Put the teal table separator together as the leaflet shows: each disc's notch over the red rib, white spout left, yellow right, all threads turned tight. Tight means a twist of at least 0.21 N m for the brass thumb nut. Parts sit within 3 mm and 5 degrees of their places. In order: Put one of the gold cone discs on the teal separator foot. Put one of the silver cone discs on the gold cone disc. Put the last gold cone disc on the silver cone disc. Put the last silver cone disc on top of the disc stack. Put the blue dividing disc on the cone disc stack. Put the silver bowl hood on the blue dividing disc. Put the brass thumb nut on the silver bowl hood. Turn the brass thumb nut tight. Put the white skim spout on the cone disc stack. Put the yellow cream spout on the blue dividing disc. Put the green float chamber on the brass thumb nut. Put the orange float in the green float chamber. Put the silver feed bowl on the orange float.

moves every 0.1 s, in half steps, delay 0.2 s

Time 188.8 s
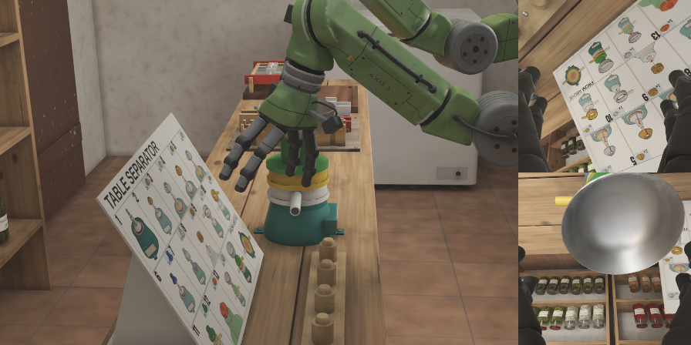C519 R516581612469595504488500401126t518414639i518586640m482586639r482414639e595568623 L503603542466594503433478429126t518574647i518426646m482426646r482574646e590584534

R484502603500508503500e486506532
R482502602503508502500e485502533
R484504601503508502500
R485514599502508501500
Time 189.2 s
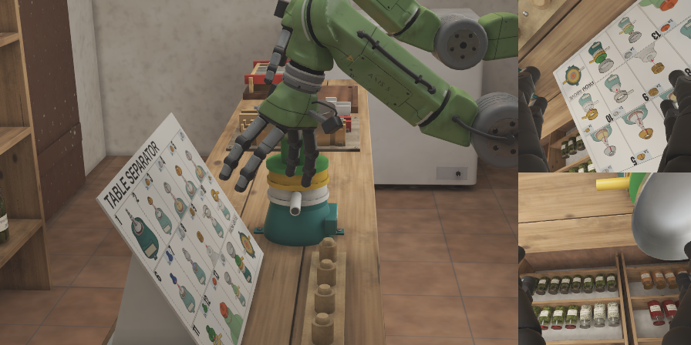C519 R511582633469595505482499402126t518414639i518586640m482586639r482414639e594568630 L503603542466594503433478429126t518574647i518426646m482426646r482574646e589585534

R487532593500508503500
R488550582502508504500
R492568557
R496574532
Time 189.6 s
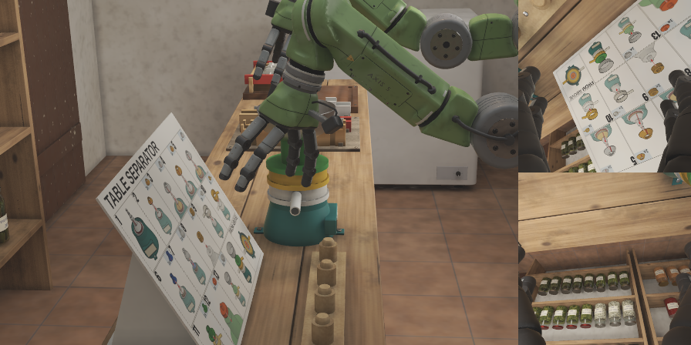C519 R507585654468595507477500403126t518414639i518586640m482586639r482414639e590569637 L503603542466594503433478429126t518574647i518426646m482426646r482574646e589585534

R500564513502502501500
R502542504
R503520500
hold
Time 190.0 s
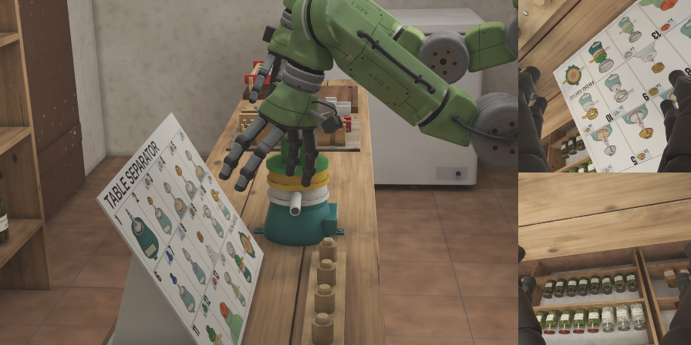C519 R506600663467594509474500403126t518414639i518586640m482586639r482414639e592578640 L503603542466594503433478429126t518574647i518426646m482426646r482574646e589585534

hold
hold
hold
hold
